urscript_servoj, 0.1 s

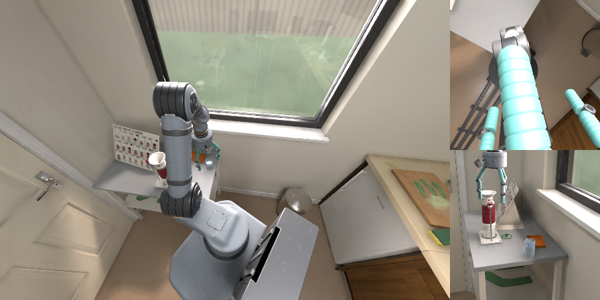R joints -9 68 22 119 -12 45 -83, 377 -241 333, -1 0 -100, 23 -97 0, 118. Torso joints 937. Base. Camera -13 106 989, 40 -53 -75, -80 -60 0
servoj([-0.1611, 1.1809, 0.3836, 2.0823, -0.2150, 0.7936, -1.4531])
rq_move(20)
set_torso([0.937])
set_base([0.000, 0.000, 0.0000])

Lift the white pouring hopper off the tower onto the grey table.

servoj([-0.2119, 1.0835, 0.4169, 2.0128, -0.2116, 0.8307, -1.3749])
set_base([0.000, 0.000, -0.0003])
